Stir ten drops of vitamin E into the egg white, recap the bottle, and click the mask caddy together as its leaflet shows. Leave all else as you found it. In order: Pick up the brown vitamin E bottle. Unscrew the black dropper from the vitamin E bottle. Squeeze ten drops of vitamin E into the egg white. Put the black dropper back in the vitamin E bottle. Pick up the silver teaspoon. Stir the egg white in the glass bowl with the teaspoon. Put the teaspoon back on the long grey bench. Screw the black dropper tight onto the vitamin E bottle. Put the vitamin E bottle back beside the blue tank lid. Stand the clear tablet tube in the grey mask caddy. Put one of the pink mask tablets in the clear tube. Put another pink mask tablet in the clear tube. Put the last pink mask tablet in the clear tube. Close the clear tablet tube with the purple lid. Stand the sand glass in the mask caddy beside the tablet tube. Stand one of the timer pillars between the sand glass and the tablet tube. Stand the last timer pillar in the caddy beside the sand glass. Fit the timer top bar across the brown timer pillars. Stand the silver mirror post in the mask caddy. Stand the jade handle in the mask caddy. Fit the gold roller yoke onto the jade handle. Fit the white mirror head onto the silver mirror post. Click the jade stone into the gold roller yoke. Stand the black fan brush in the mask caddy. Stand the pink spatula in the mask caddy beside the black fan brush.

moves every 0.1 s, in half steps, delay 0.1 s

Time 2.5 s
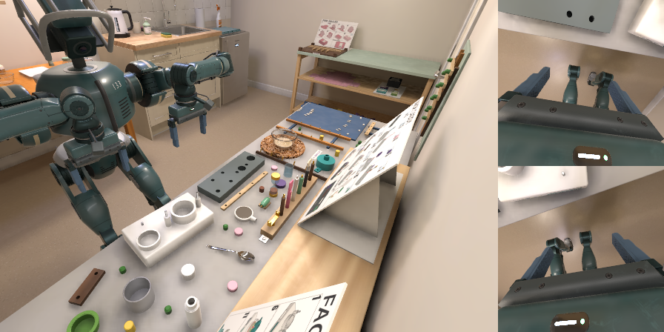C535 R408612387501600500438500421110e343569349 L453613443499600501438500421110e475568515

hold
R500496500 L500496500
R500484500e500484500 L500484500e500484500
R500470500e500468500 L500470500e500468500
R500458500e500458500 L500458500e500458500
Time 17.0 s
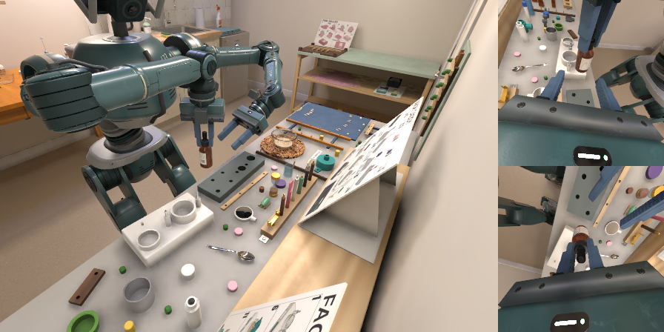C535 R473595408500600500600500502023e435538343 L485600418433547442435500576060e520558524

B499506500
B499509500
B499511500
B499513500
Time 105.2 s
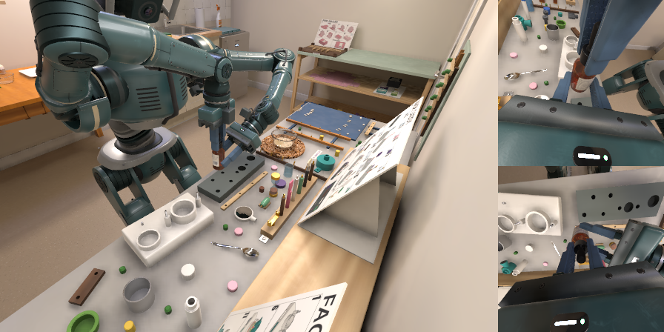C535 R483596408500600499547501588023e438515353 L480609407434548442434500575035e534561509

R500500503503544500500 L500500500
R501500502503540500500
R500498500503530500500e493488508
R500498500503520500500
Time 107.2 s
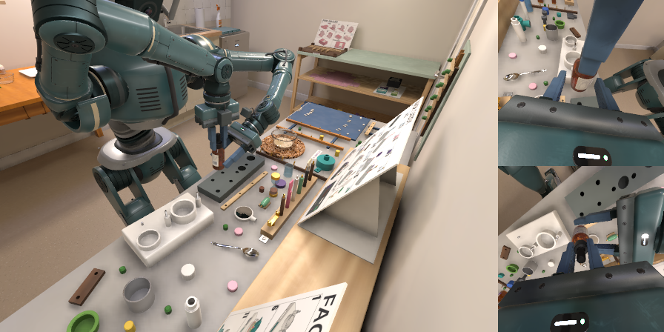C535 R483596408500600499579501561023e437511357 L481609408433548443435500576054e533561510

L539472535
L534476532499500498500
L525482523
L513490510
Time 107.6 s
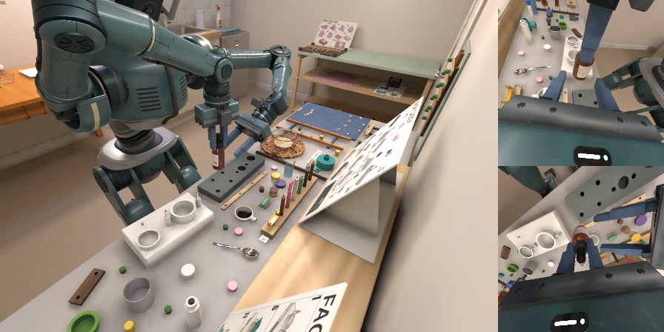C535 R483596408500600499579501561023e437511357 L489603415434547442434502575054e531560520

R500496500
R500486500
R502476499
R500472500
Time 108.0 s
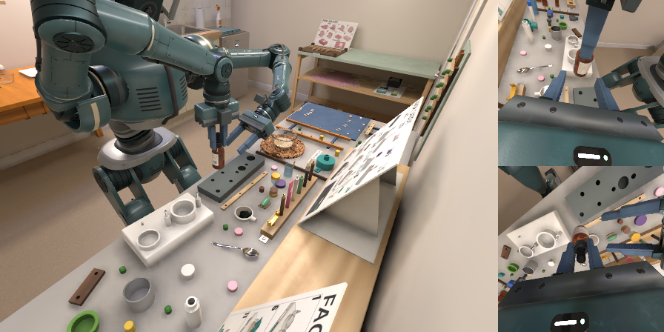C535 R483595408500600499579501561023e437511357 L490602416434547442435502576054e530560522

R500474500
R500484500
hold
hold
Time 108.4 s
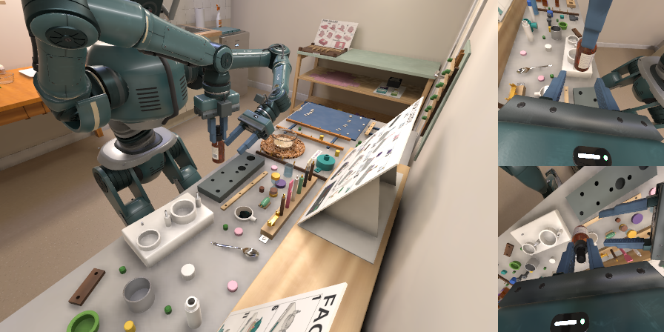C535 R483590408500600499579501561023e435509356 L490602416434547442434502576054e530560522

R494500482500496500500
R487502462500490500500
R476504435500484500500 L500500500
R468504414500478500500
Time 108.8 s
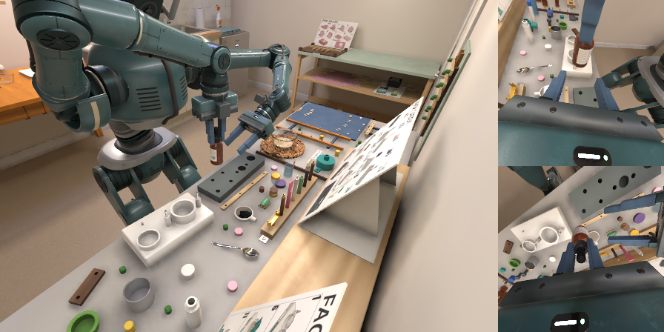C535 R481590404500600499577501564023e432510353 L490602416434547442434502576054e530560522

R465506404500476500500
R463506398500474500500
R463506398500474500500
R463506398498474501500
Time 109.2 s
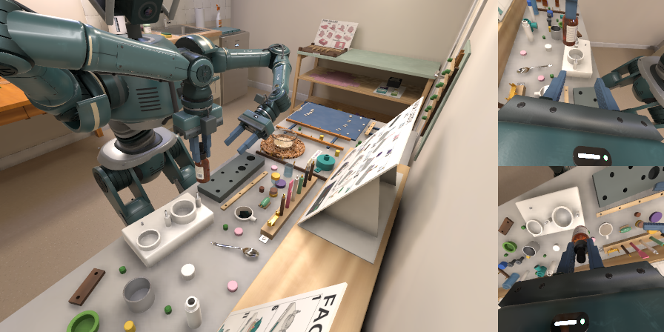C535 R473591383500600500564500577023e416517338 L490602416434547442434502576054e530560522

R463506398497472500500e414538460
R463506398499472498500e415540467
R463504398500474500500e418542474
R461506396498474501500e425544481
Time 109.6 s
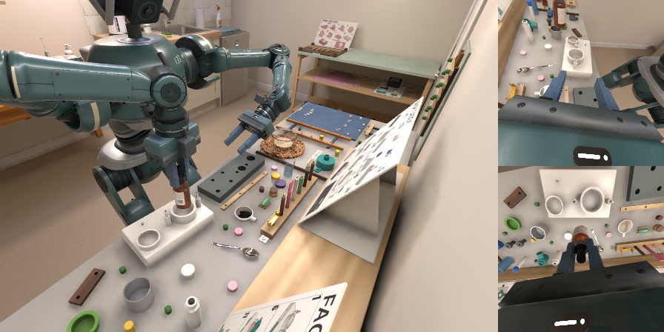C535 R465593361501600499547500588023e397526329 L490602416434547442434502576054e530560522

R464506397498474501500e432544486
R464506397498474501500
R464504397500474500500e447552493
R463504395499474498500
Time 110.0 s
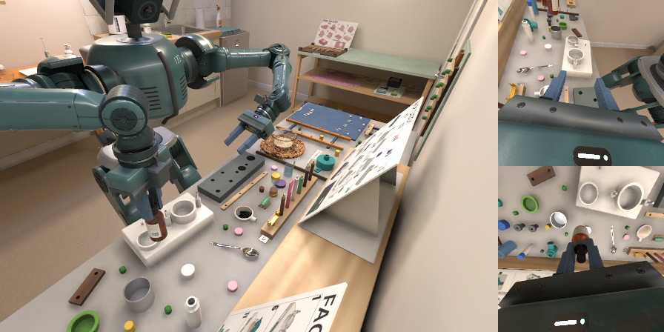C535 R456594338501600499528500596023e382536326 L490602416434547442434502576054e530560522

R463504398497474500500
R463504398498474501500
R464504397500474500500
R464506397499474498500
